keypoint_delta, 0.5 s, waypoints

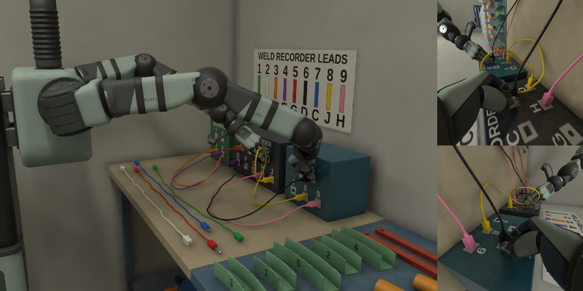R 250 353 1070, 55 78 30, -48 -1 88, 0, tips 15 32 103, 13 52 106, 5 38 53, -8 36 47. L 137 358 1276, 58 77 27, -43 0 90, 0, tips 13 -32 103, 14 -52 106, 5 -38 53, -8 -36 47. Base. Camera 466, 0 24 97, 100 0 0

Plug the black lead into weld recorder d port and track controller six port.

R498498498496501503500501496t500500500i499500500m500500500r500500500 L502501501501498502501498503t502485493i503521490m500502503r500501503 B500500500
